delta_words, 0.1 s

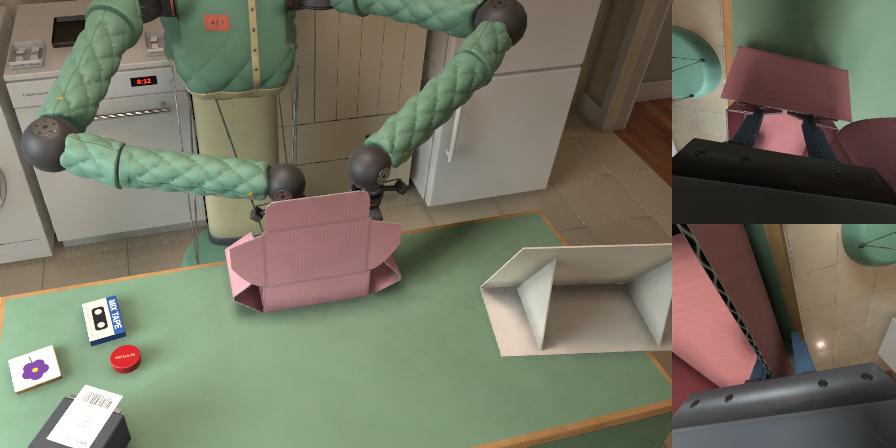R -39 1074 1144, 22 97 6, -22 -1 97, 22. L 85 1006 1094, -1 100 -1, 21 0 -98, 53. Base. Camera 1092, 2 66 75, 100 -3 0

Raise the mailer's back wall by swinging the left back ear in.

R left 2 up 11 near 3 tipnear 1 open 13 L right 1 down 9 near 1 tipaway 0 open 1 B500500500
